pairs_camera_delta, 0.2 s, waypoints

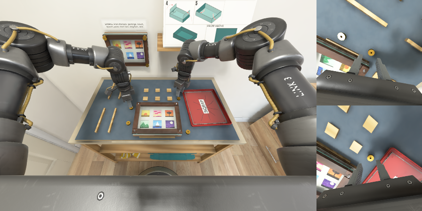R 144 -86 709, 0 61 79, 65 -60 46, 40. L -178 -18 657, 0 61 79, -29 -76 59, 40. Base. Head 0 53. Camera 594, 0 -61 -79

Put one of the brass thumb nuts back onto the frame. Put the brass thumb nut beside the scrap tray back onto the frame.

R: position x=+2 y=+8 z=+14 rotation rx=+0.5 ry=-5.9 rz=-7.7 | L: position x=-4 y=+5 z=+16 rotation rx=+0.3 ry=-0.7 rz=-0.6 | base forward=+0 left=+0 turn_left=+0.0
